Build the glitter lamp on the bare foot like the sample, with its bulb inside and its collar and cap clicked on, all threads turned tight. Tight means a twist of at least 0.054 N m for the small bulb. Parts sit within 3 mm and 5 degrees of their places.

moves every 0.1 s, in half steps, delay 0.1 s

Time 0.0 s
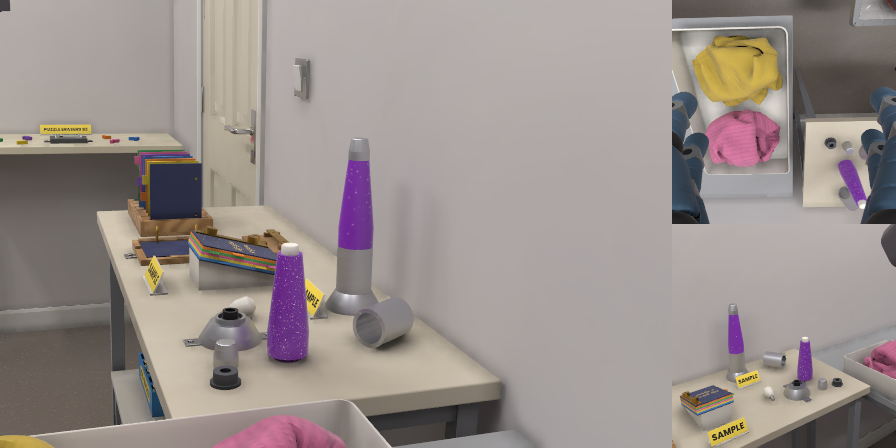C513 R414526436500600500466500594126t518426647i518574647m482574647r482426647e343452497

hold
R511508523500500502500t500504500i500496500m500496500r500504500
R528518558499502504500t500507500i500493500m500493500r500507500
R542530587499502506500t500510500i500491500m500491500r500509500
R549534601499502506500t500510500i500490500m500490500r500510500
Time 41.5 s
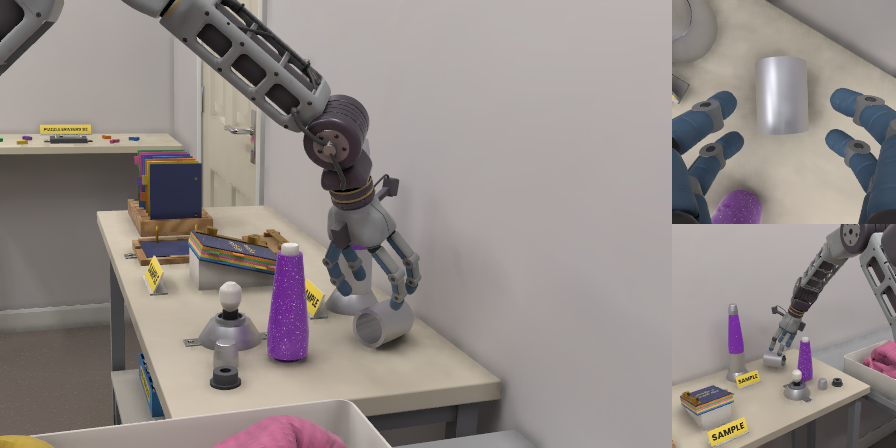C513 R517589534526591533579500438070t518457646i518543646m482543647r482457647e423481501

R500502500500498500500
R500500500
hold
hold
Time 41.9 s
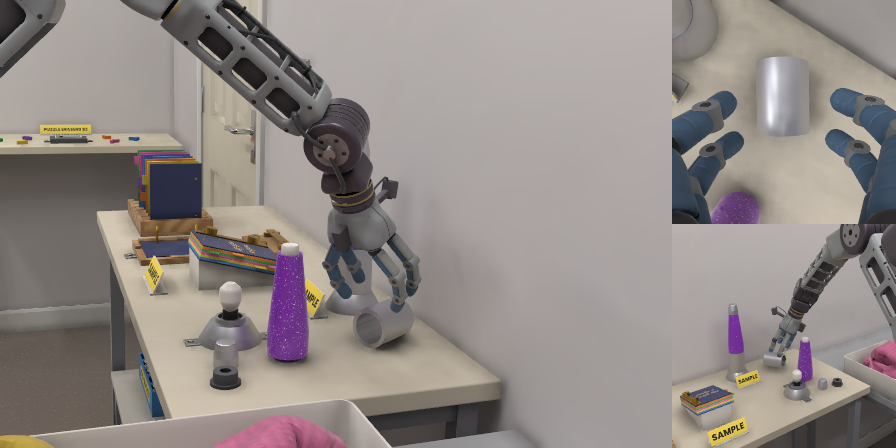C513 R517590534526591533580500440070t518457646i518543646m482543647r482457647e424481501

R503528505t500501500i500498500m500498500r500502500
R504556509t500505500i500492500m500493499r500507499
R506570510t500501500i500499500m500499500r500501500
R505556507
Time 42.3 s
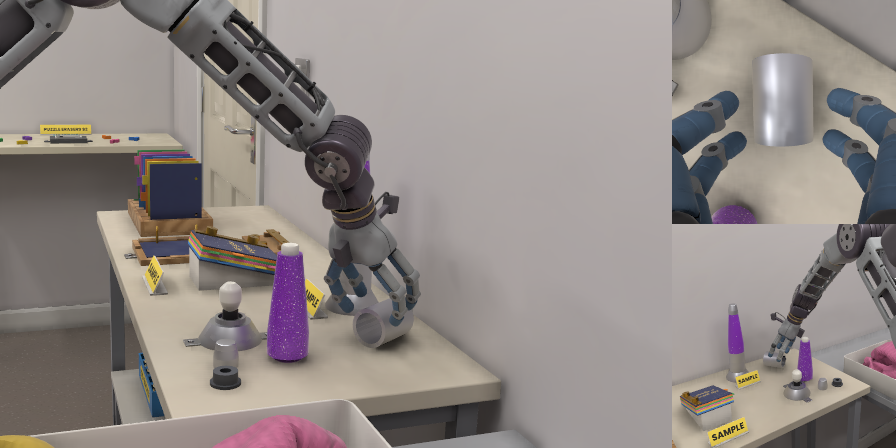C513 R518597535525591533580500440063t518460646i518539646m482539646r482461646e426484502

R505534505
hold
hold
R500500500
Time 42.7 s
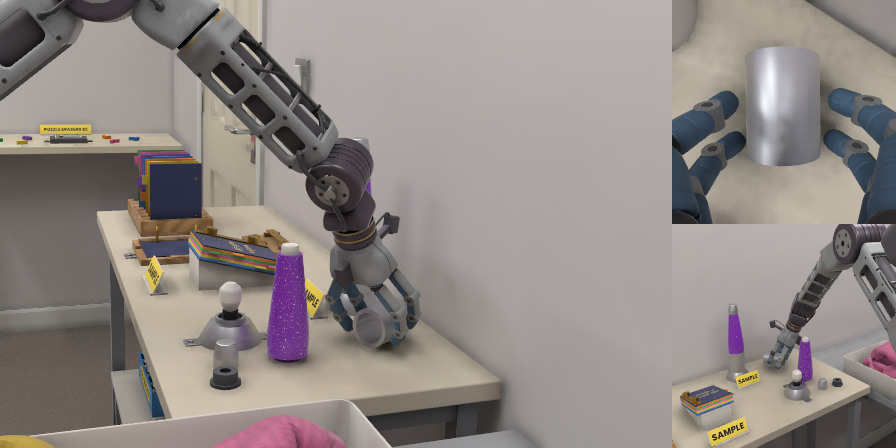C513 R518603536526591534580500440067t518458646i518541646m482541647r482459647e430488503

Rt500502500i500498500m500498500r500502500
Rt500505500i500495500m500495500r500505500
Rt500508500i500491500m500491500r500509500
Rt500510500i500489500m500490500r500511500
Rt500511500i500489500m500489500r500511500
Rt500501500i500499500m500499500r500501500
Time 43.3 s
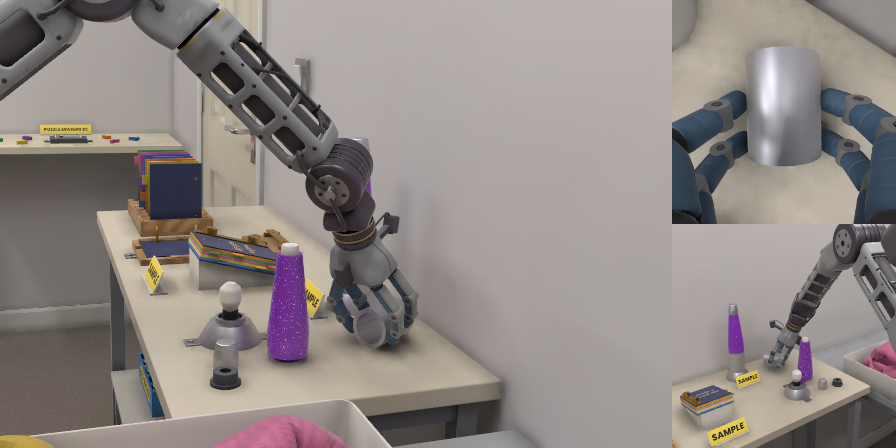C513 R518603536526591534580500440052t518466646i518534646m482534647r482466647e430488503

Rt500514496i500478494m500477493r500522493
Rt500529489i500458482m500457481r500542482
R500494500498500502500t500539482i500446471m500446470r500553470
R497464503485496511500t500538483
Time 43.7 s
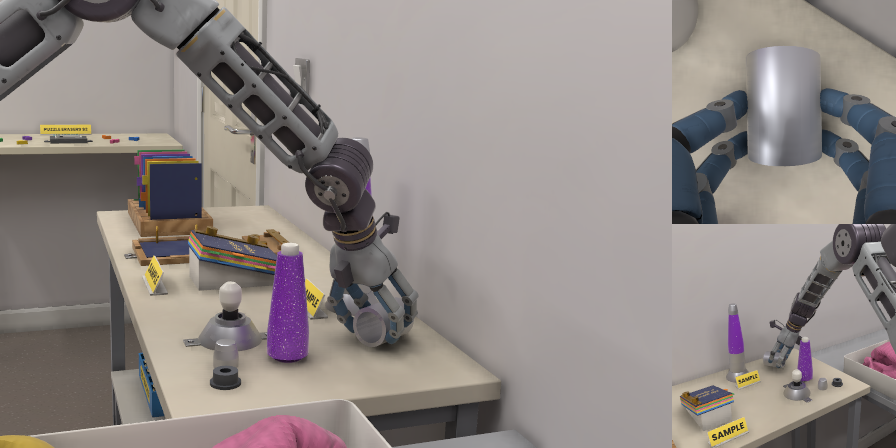C513 R518603536526591534580500440048t519468646i518532646m482532646r482468646e430488503

R495430505472490523500i500448472r500552471
R480402506456486531500r500551472
R462394504442486538500
R438394504434484540500
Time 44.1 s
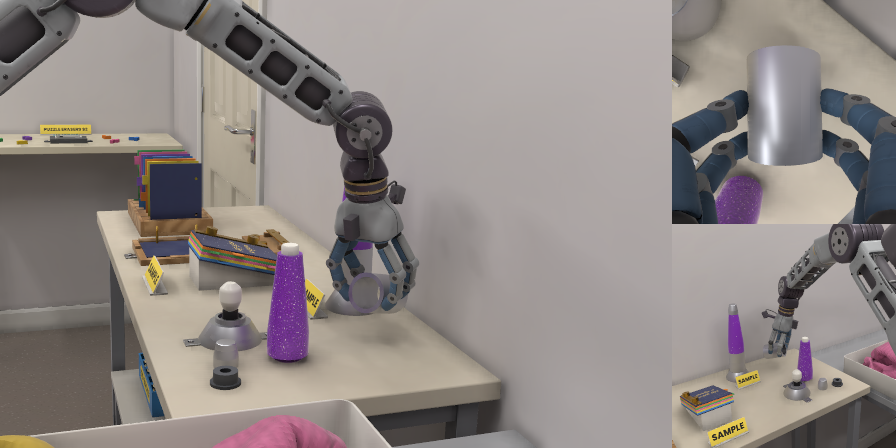C513 R516591537512597519583501444046t519469646i518532646m482532646r482469646e428487507

R421408505432484540500
R405424505430484538500
R392442507429484535500
R382460506429484535500
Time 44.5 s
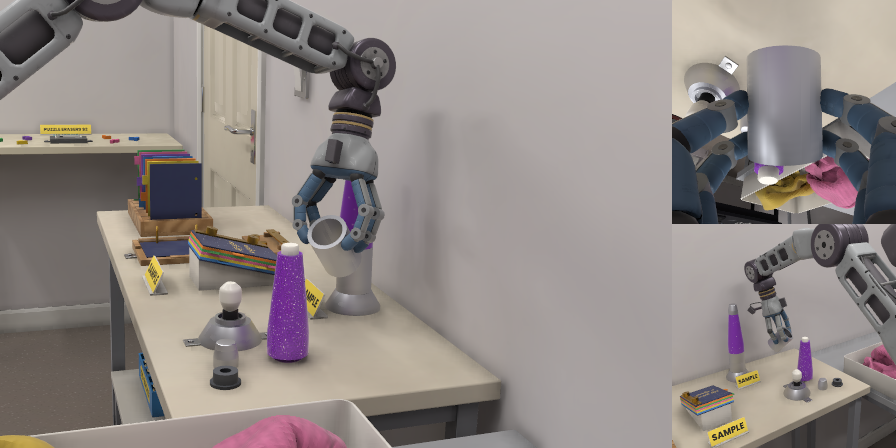C513 R498571536484593467589499455046t519469646i518532646m482532646r482469646e425488519

R378478506427484533500
R380502506428484531500
R386522505430484527500
R420536503448488521500
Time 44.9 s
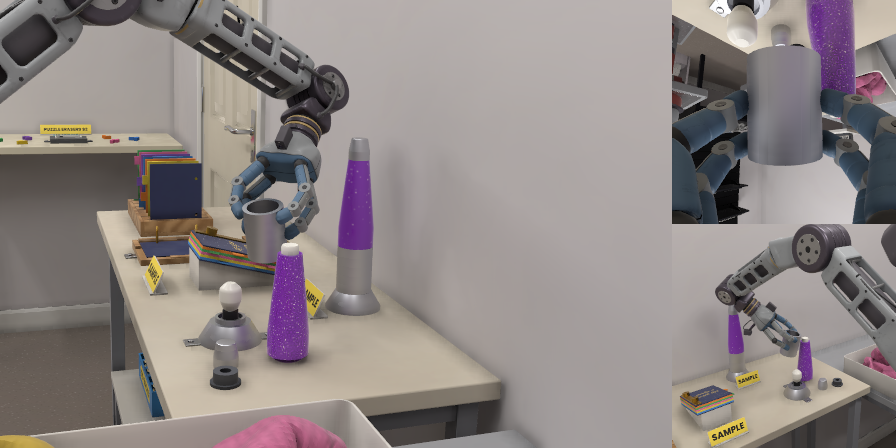C513 R474567536474562426594499466046t519469646i518532646m482532646r482469646e419489533

R459538501469494511500
R486532499486498507500
R494522501493498503500
R496510499498500502500
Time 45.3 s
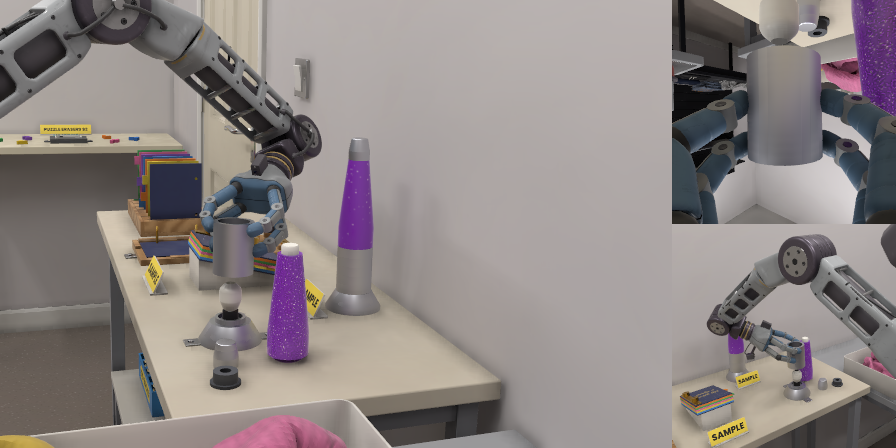C513 R466573535474543414596500470046t519469646i518532646m482532646r482469646e419495541

hold
R500502500
hold
hold
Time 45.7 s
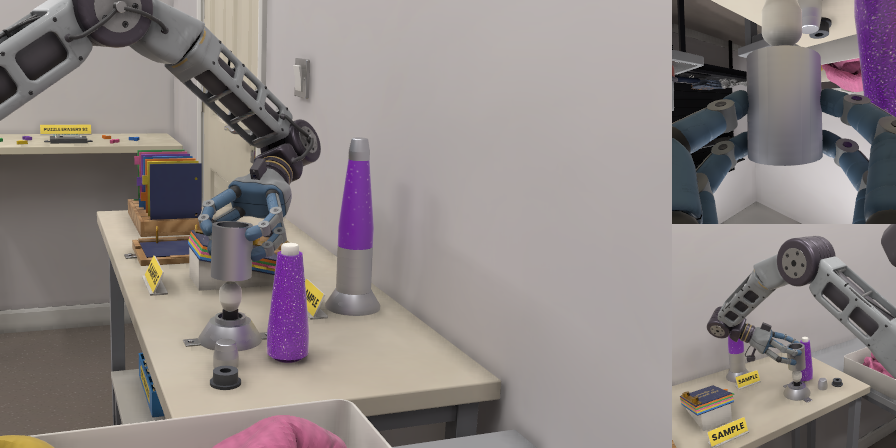C513 R465574535473542413595499470046t519469646i518532646m482532646r482469646e420496542

hold
R498522498504500499500
R497544495509500496500
R497562495509500498500
R498564500
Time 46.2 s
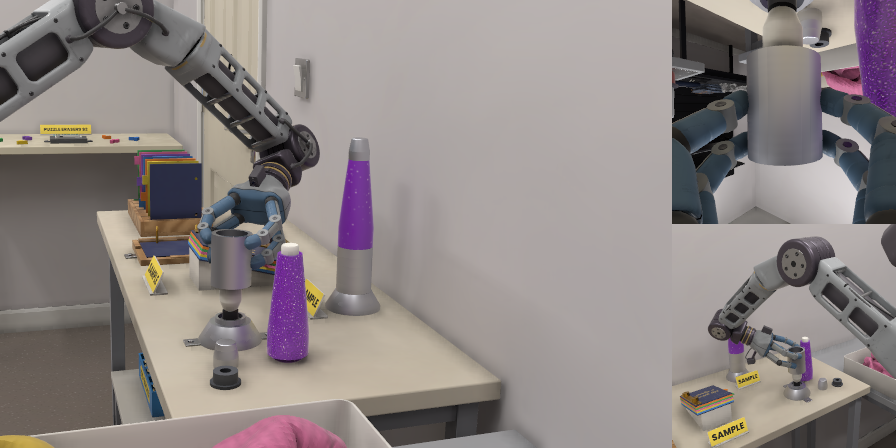C513 R465577535474544414596500470046t519469646i518532646m482532646r482469646e420496542

R500554500
R500532500
R500520500
R500516500
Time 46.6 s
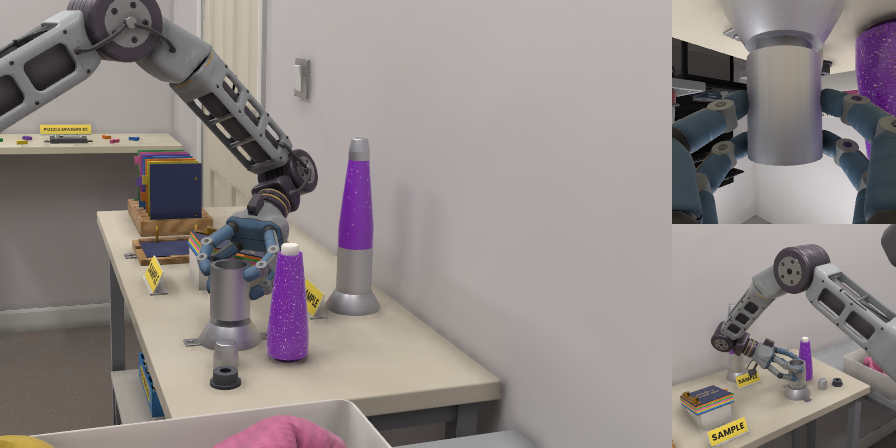C513 R465589535474547416596500470046t519469646i518532646m482532646r482469646e423501544

hold
hold
R500502500
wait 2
R500508500
R500514500
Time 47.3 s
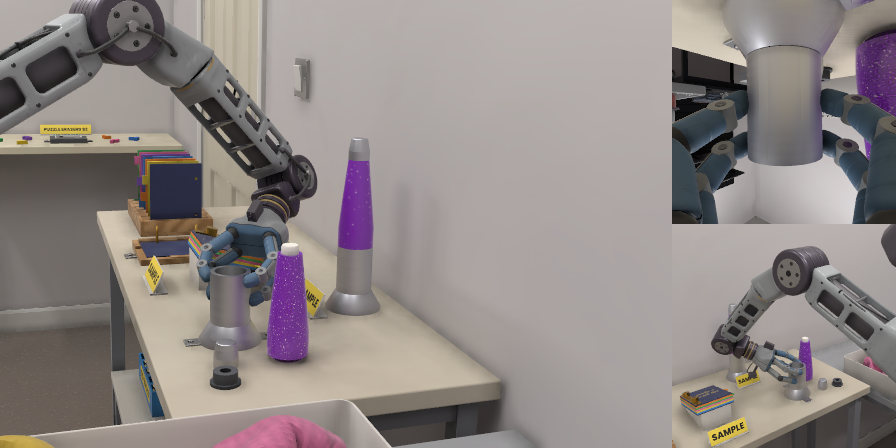C513 R465591535474547416595500470046t519469646i518532646m482532646r482469646e423502544

R500518500
R500522500
hold
hold
R500514498
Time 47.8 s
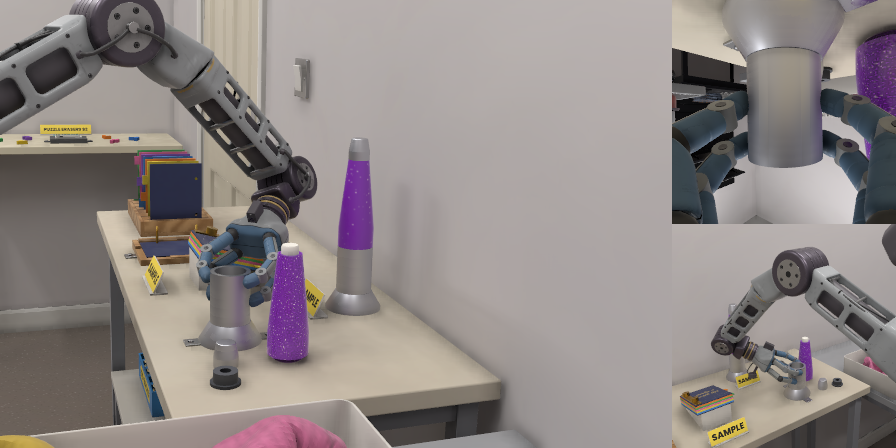C513 R465591535474547415595499470046t518469646i518532646m482532646r482469646e424503544

R500504498
R500504500
R500504500
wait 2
R500500500
R500496500
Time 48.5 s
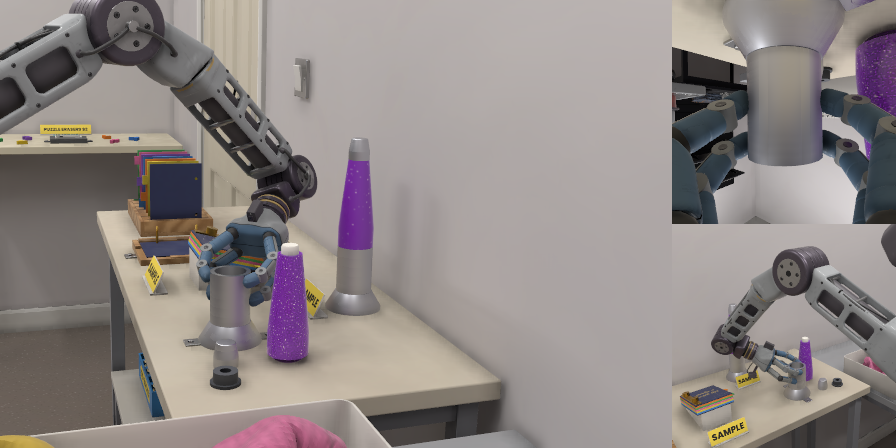C513 R465591535474547416595500470046t519470646i518532646m482532646r482469646e423502544

R500494500
hold
hold
hold
R502464500
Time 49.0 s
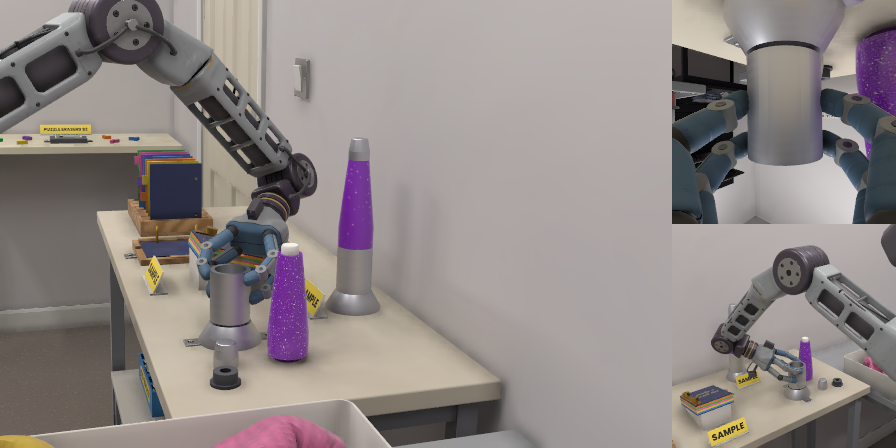C513 R465590535474547416596500470046t519470646i518532646m482532646r482469646e423502544

R502428500
R506406501507498497500
R518410504515494495500
R550420505533486491500
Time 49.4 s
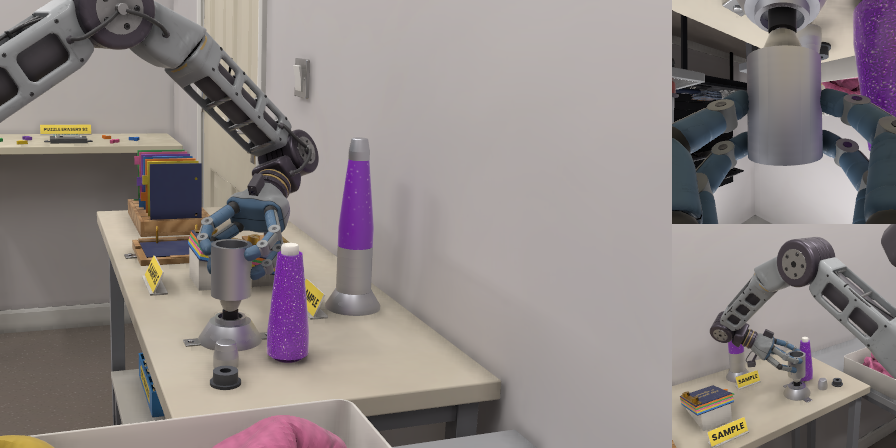C513 R465579535475548416596500471046t519470646i518532646m482532646r482469646e420495541

R587440505548478488500
R613462497560474489500
R623480482564474490500
R623496462565474492500
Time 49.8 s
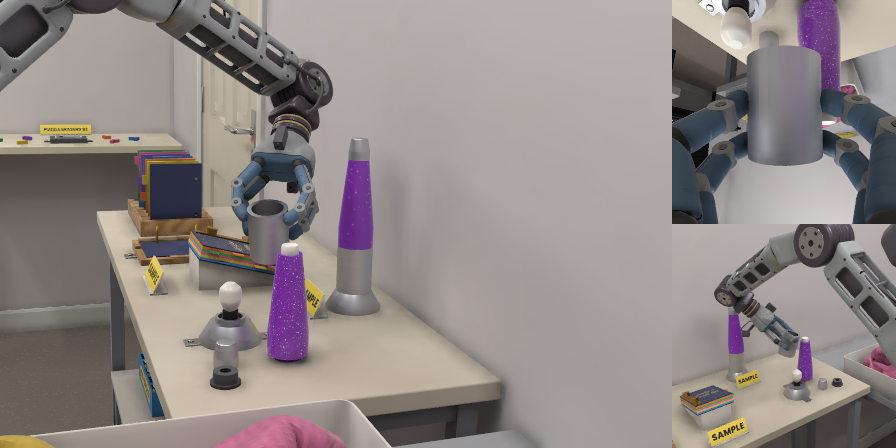C513 R481567536489573432599500484046t519470646i518532646m482532646r482469646e415484531

R619510447567472494500
R610526430568472499500
R600542420567472501500
R588560411567474505500
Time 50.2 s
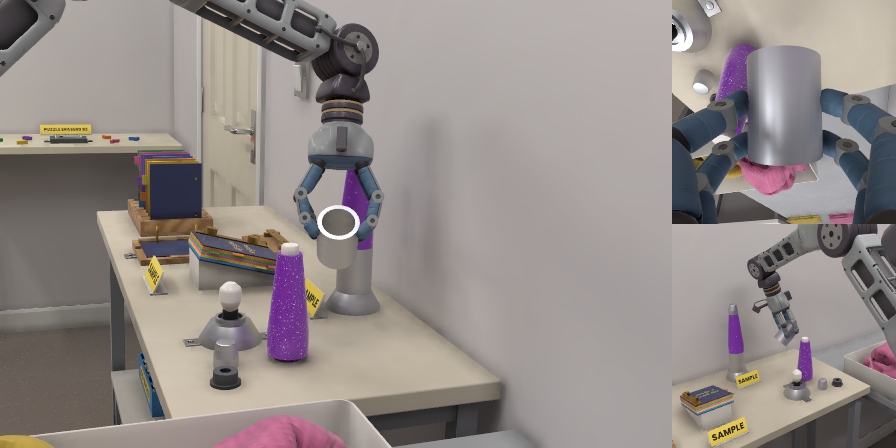C513 R505568528500596471600501503046t519470646i518532646m482532646r482469646e420482515

R573574410566474509500
R556592414567474511500
R539606427565474512500
R524606448555478512500
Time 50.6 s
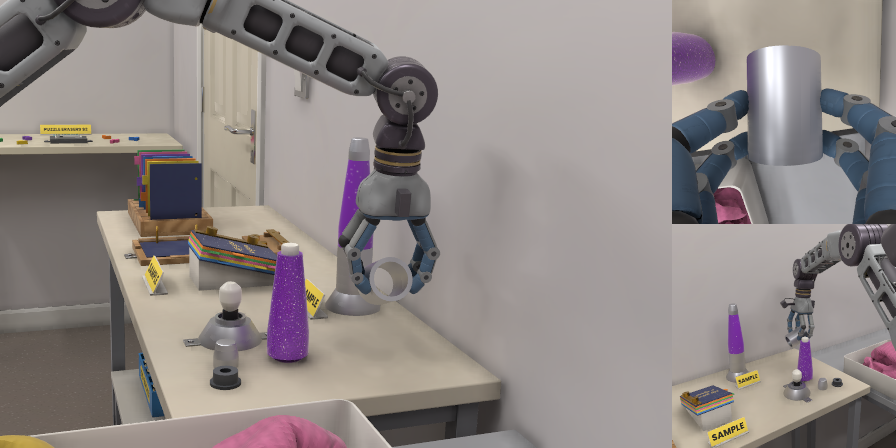C513 R520582512495599516598501522046t519470646i518532646m482532646r482469646e434492495

R512594472543482512500
R502566490525490508500
R498544498
R498520502
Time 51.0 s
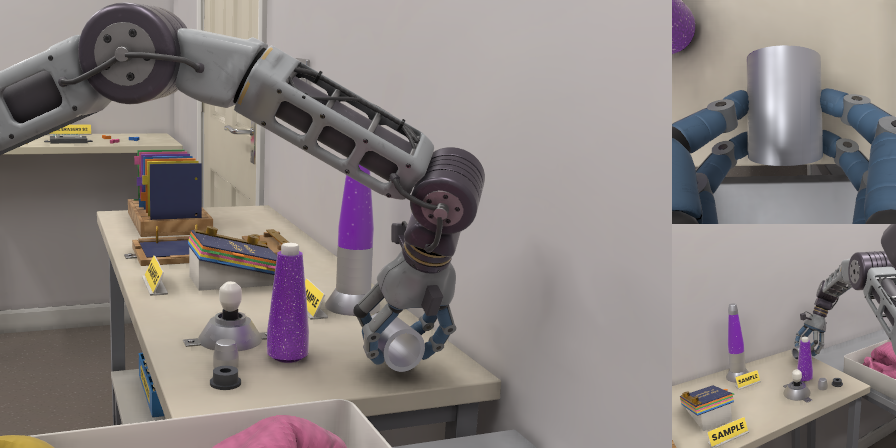C513 R523599506485589543594500534046t519470646i518532646m482532646r482469646e446511483

R500512500
R500506500
hold
hold
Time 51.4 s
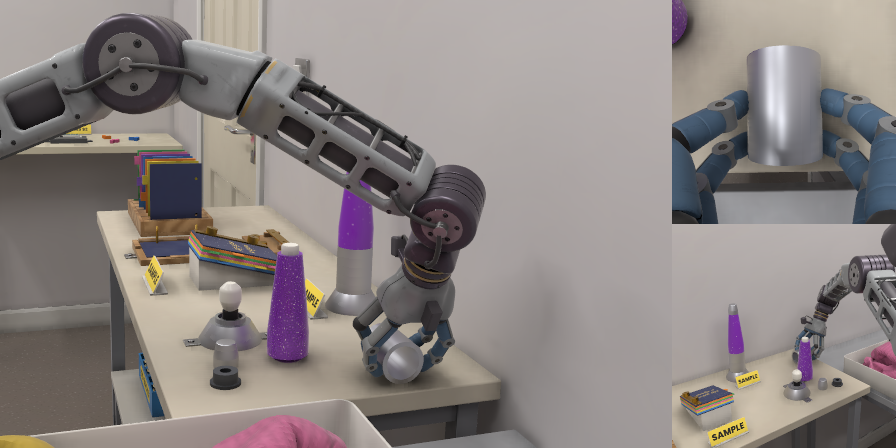C513 R523603506484588544594500534047t519469646i518533646m482532646r482469646e446512483

R500504500t500520494i500470491m500470491r500529491
Rt500499500i500499500m500499500r500501500
Ri500500501m500500501r500500501
Ri500501500m500501500r500501500
Rt500501500r500501500
Rt500499500r500500499
Rt500496500i500503500m500503500r500495500
Rt500492500i500506500m500506500r500492500
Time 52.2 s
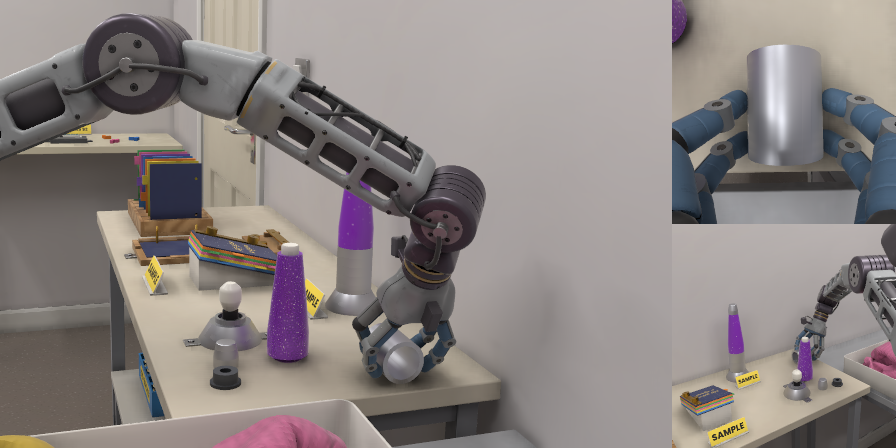C513 R523603506484588544594500534052t519467646i518535646m482534646r482467646e446512483

Ri500507500
Rt499497501i500503500r500497500
Rm500501500
Ri500499500
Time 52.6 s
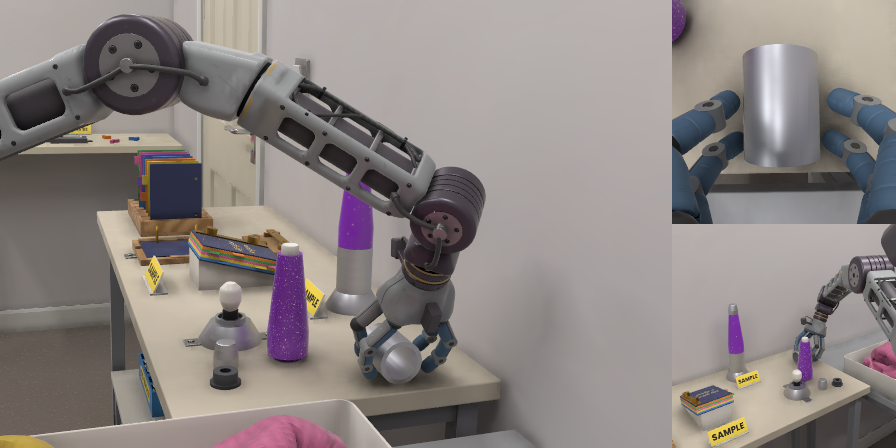C513 R523604506484588544594500534065t519459646i518541646m482540646r482460646e446512483

hold
hold
R496494509475500490500t500497500i500503500m500504500r500496500
R492490519449500482500t500496500
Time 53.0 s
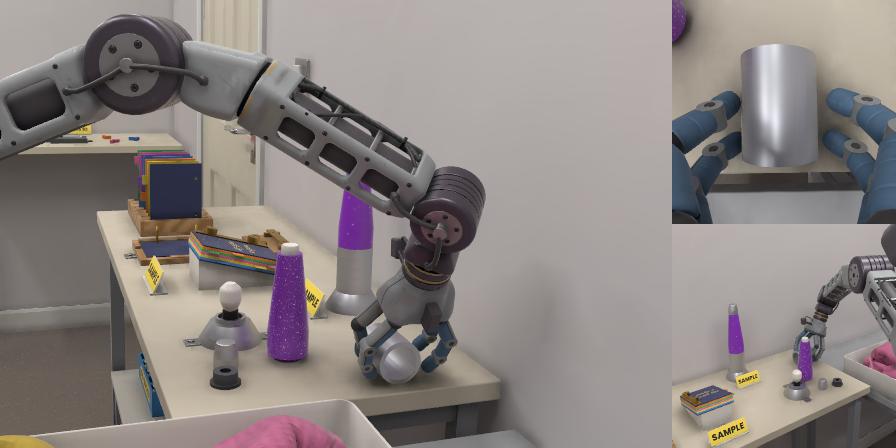C513 R523604506484588544594500534064t518460647i518540646m482540646r482460646e446512483

R488484528431500476500
R490492526428500476500
R488490528428500474500
R490494528430500474500
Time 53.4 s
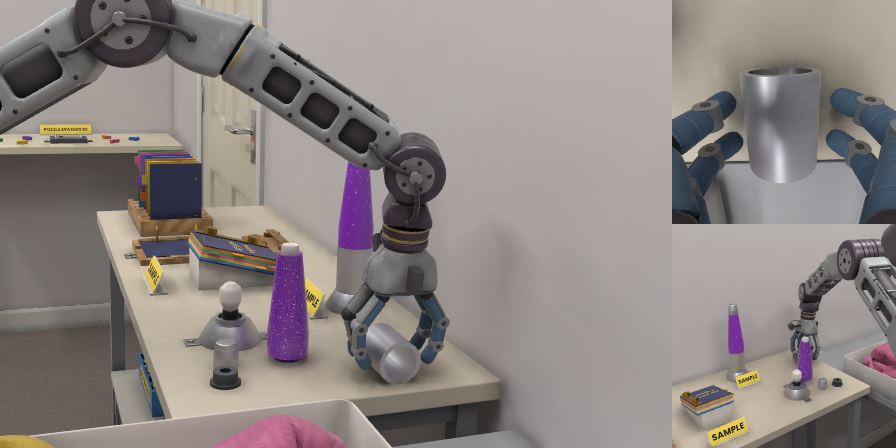C513 R521602508497600505594501533071t518456647i518543646m482543646r482457646e439499497

R491498523443500479500
R497506516458500485500
R499506506475500490500
R499506504485498495500
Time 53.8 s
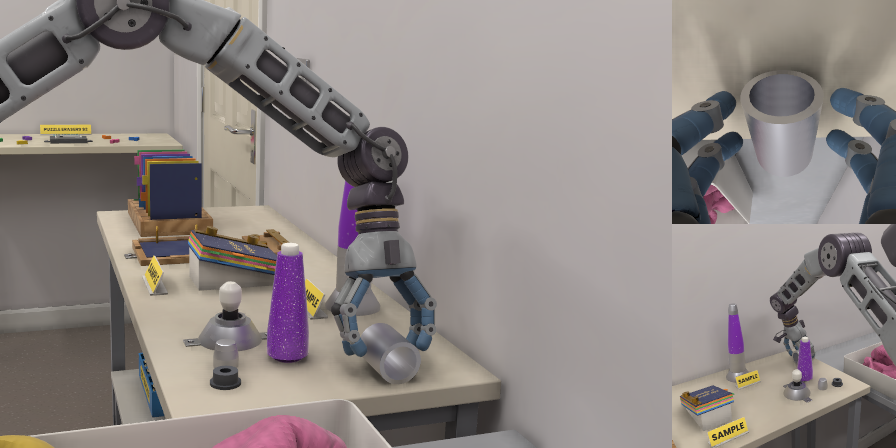C513 R520602512512593467594500533071t518456647i518543646m482543646r482457646e434496512

R498500502
R500502502496500499500
hold
hold
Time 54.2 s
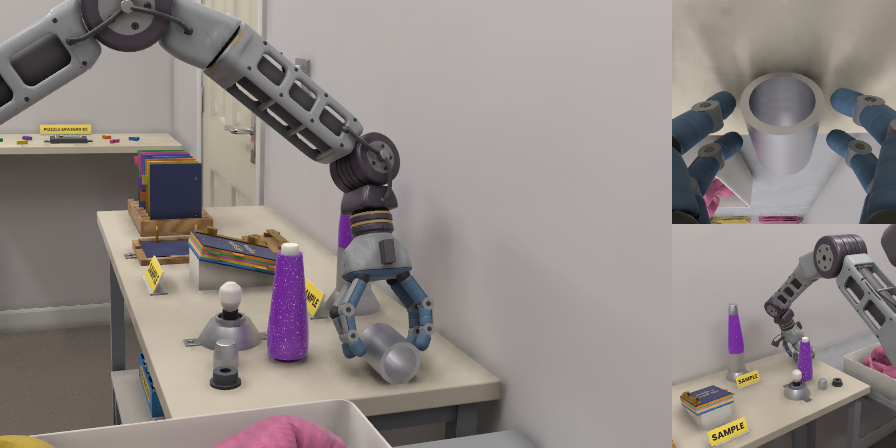C513 R520602512514591460594500534071t518456647i518543646m482543646r482457646e434497514

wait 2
Rt500502500i500498500m500498500r500502500
Rt500505500i500494500m500495500r500506500
Rt500508500i500491500m500491500r500509500
Rt500510500i500489500m500489500r500511500
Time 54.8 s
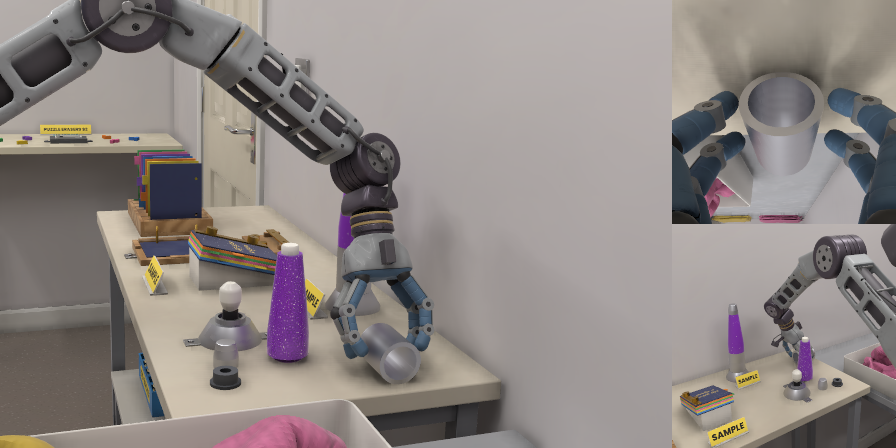C513 R520602512514590460594500534064t518459647i518540646m482540646r482460646e434497514

Rt500511500i500489500m500489500r500511500
Rt500511499i500493500m500489500r500511500
Rt500507498i500489498m500490498r500510498
Rt500522493i500466489m500468489r500530490
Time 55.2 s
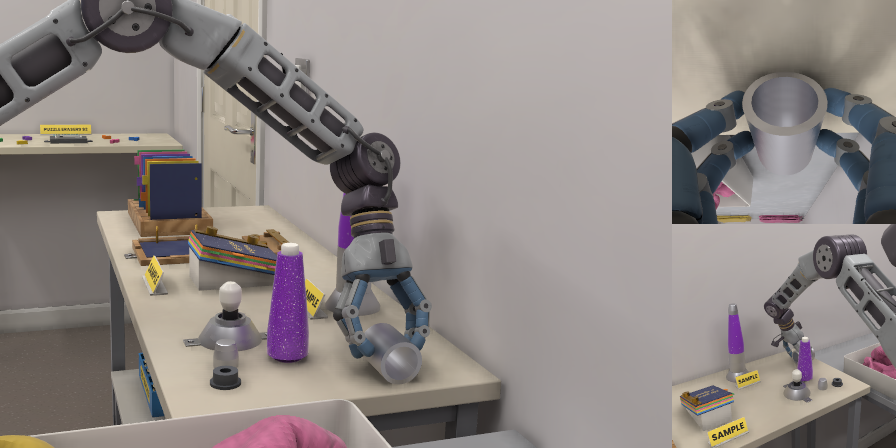C513 R520602512514590460594500534051t518467647i518535647m482534647r482468647e434497514

Rt500535485i500449474m500450474r500547476
Rt500539482i500445469m500446470r500552471
R498496500502498500500i500446470m500447471r500551472
R496470501509482504500t500537483
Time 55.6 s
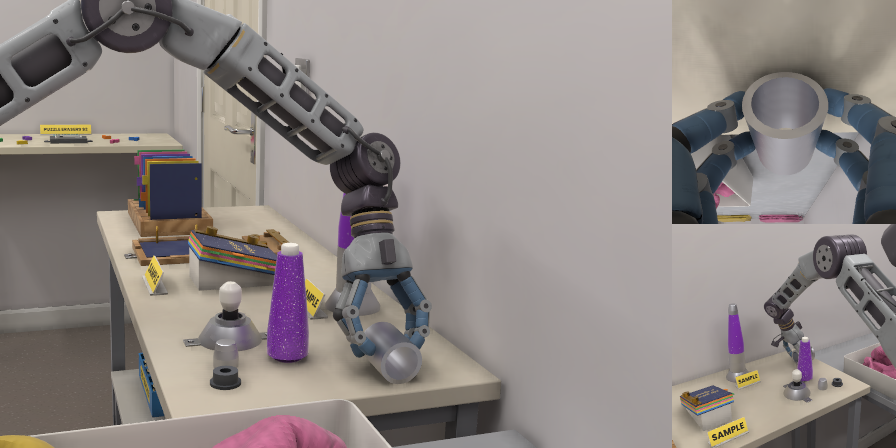C513 R520602512514590460594500534047t518469646i518533646m482532646r482470646e434497514

R491438502519464508500r500550473
R483416502528448514500t500536484
R478416505530440521500
R472416508527436525500
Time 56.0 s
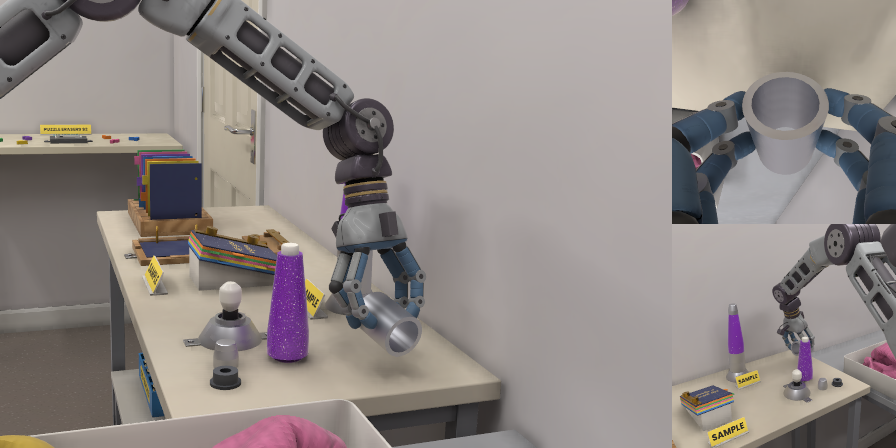C513 R517590513516596477582500558047t518470646i518533646m482532646r482470646e428488509

R466420513525434526500
R462422514522434530500
R461426518519434533500
R457428519516436536500
